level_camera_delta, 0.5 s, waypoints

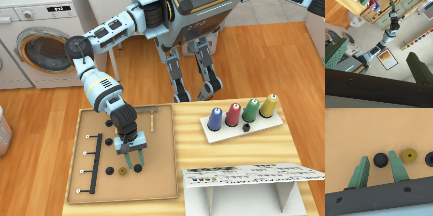R -157 953 389, 11 87 -48, -97 -1 -25, 36. L 541 690 645, -91 38 -15, -19 -73 -65, 110. Base. Camera 1008, -5 83 56, 100 6 0

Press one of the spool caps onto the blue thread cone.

R500528499500500500500 L500500500 B500500500
